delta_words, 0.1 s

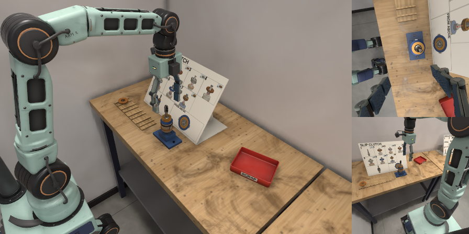R -35 493 721, 0 100 0, 71 0 71, 92. Base. Camera 722, 0 61 79, 100 0 0

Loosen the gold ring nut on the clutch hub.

R left 1 down 4 away 8 cw 10 close 4 B500500500
